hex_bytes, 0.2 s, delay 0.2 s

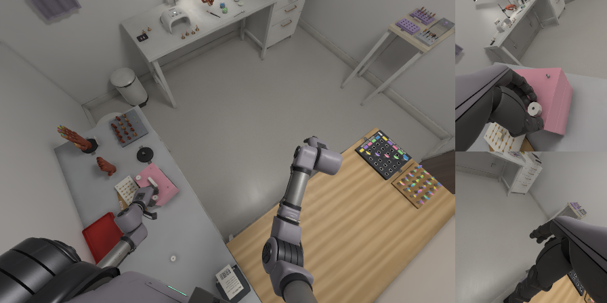R 336 737 279, 0 100 0, 38 0 93, 96, tips 15 -12 123, 26 105 124, 5 106 125, -16 106 122, -40 102 103. L -362 920 113, -1 100 0, 2 0 -100, 32, tips 15 -23 124, 23 -70 125, 5 -70 125, -11 -40 66, -27 -38 59. Base. Camera 1052, 0 93 36, 100 0 0

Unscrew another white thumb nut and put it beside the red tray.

8008008008008008000008008008008008008008008008008008008008008008008037F68088057F9A79AA7800800800800800800800800800800800800800800800800800800
